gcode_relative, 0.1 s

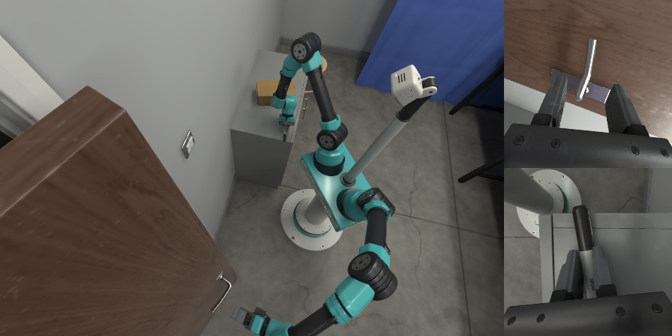R 171 -440 21, 21 45 -87, 91 -42 0, 16. L 765 402 243, 70 -67 -27, 23 -15 96, 50. Camera 705 349 1320, -17 -42 -89, -94 35 1

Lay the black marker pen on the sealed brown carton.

T1 G91 G1 X0.0 Y0.0 Z10.0 A0.0 B0.0 C0.0 S0.8
